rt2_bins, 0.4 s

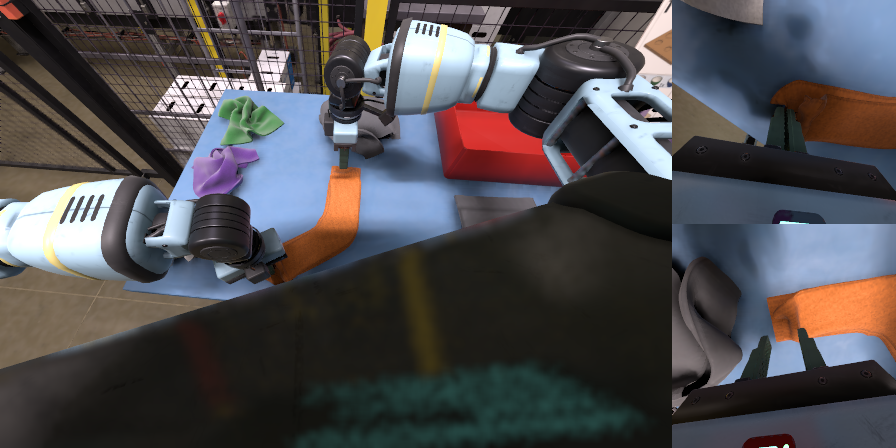R 557 -158 63, 0 1 -100, -95 32 1, 38. L 342 84 15, 0 -1 -100, 17 -99 1, 3. Base. Head -17 63. Camera 174 -19 490, 43 -14 -89, -30 -95 0

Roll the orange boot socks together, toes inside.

0 128 128 128 128 128 128 166 128 125 131 128 128 128 244 128 128 128 128 128
